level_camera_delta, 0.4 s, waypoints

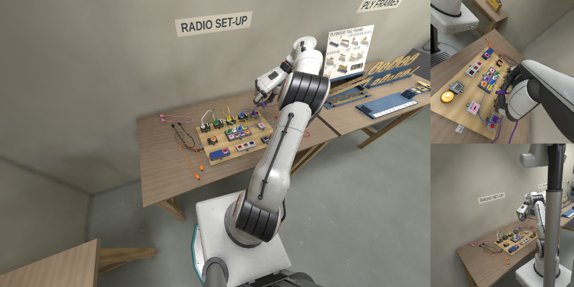R 265 531 649, -2 100 7, -93 1 -36, 0, tips 25 53 154, 26 81 155, 9 63 89, -14 60 80, -31 59 72. Base. Camera 715, 0 81 58, 100 0 0

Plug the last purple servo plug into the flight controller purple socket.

R432455505526498511501t502521489i504481489m500499500r500500500l501500500 B500500500
